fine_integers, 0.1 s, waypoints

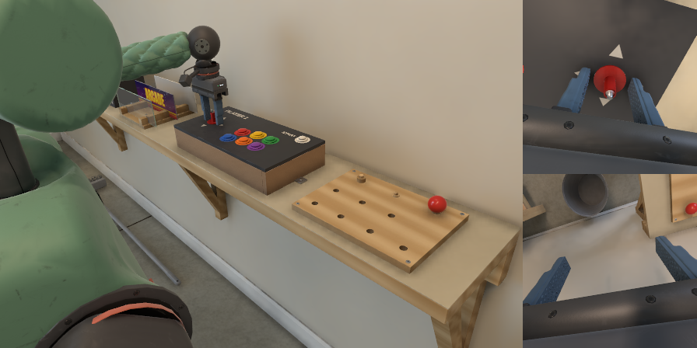R 657 -339 320, 0 0 -100, 0 100 0, 110. L 576 537 82, 0 0 -100, -7 100 0, 50. Camera 60 -426 491, 50 72 -49, 80 -60 -7
65698,-33860,31993,0,-31392,25,11000,57575,53733,8201,1075,-31394,0,4998

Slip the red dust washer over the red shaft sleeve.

65651,-33793,32049,1,-31403,12,11000,57587,53703,8130,1087,-31414,32,4984
